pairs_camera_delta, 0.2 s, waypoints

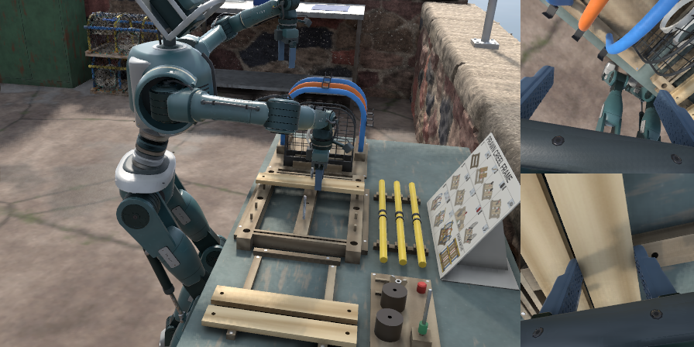R 186 27 1690, -2 90 43, -19 42 -89, 55. L 96 -413 1965, -2 91 42, 28 41 -87, 110. Base. Camera 826, 2 -90 -43

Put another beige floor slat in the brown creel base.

R: position x=+0 y=+4 z=+2 rotation rx=+0.0 ry=+0.5 rz=+0.2 grip=-10 | L: position x=+0 y=-1 z=+0 | base forward=+0 left=+0 turn_left=+0.0
